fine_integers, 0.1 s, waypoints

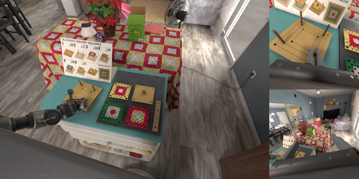R 465 -424 1402, 86 50 -7, 51 -86 6, 110. L 497 484 858, 75 14 -64, 18 -98 0, 7. Base. Camera 122 20 1584, 59 17 -79, 27 -96 0
46543,-42385,140214,-20007,-6103,-18978,11000,49710,48445,85790,-27687,-2496,-12939,689,0,0,0

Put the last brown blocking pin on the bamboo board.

46569,-42357,140219,-20009,-6105,-18977,11000,49720,48461,85687,-27715,-2500,-12911,2780,9,1,-6
